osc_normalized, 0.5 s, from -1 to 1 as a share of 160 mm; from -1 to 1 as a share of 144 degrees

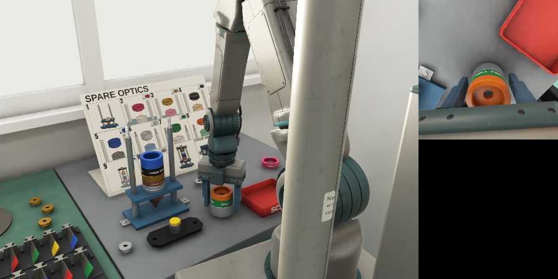R 389 6 28, 0 0 -100, -70 -71 0, 68. Camera -319 378 541, 83 -40 -39, -44 -90 -1

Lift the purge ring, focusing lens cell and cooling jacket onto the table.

[0.002, 0.049, 0.440, 0.000, 0.000, 0.000, -0.24]
